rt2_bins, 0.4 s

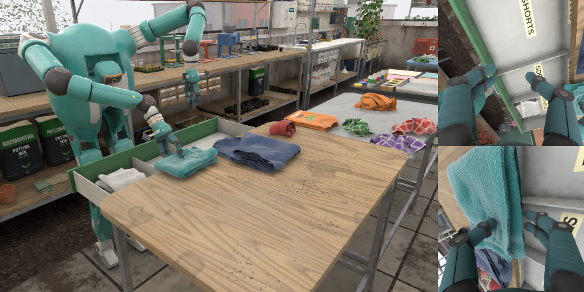R 611 -9 813, 61 7 -79, -79 0 -61, 45, tips 0 -32 146, 12 29 147, -12 30 147. L 408 261 942, 1 0 -100, 94 -33 0, 49, tips 0 34 146, 12 -33 147, -12 -32 147. Base. Camera 1474 -659 1317, -64 66 -39, 72 70 -1

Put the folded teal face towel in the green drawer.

0 131 128 130 128 125 128 196 128 134 128 128 124 128 128 124 128 128 128 128 128 128 128 155 128 128 128 128 128 128 128 128 128 128 128 128
